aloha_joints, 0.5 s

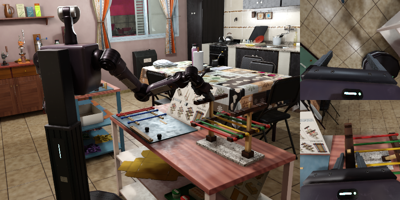R joints 36 19 91 102 -8 -98 -55, 253 -742 278, 53 -38 -76, -59 -81 0, 36. L joints -2 -3 39 104 -5 -92 -34, 386 462 66, 13 9 -99, 0 -100 -9, 110. Torso joints 742. Base. Camera -1305 -993 725, 89 35 -27, 35 -93 -5
[-0.028, -0.045, 0.679, 1.816, -0.081, -1.613, -0.601, 1.00, 0.635, 0.333, 1.582, 1.776, -0.136, -1.715, -0.955, 0.32, 0.742, 0.000, 0.000, 0.000]

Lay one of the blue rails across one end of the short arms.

[-0.027, -0.044, 0.680, 1.815, -0.081, -1.613, -0.602, 1.00, 0.617, 0.338, 1.478, 1.839, -0.114, -1.744, -0.877, 0.32, 0.742, 0.000, 0.000, 0.000]
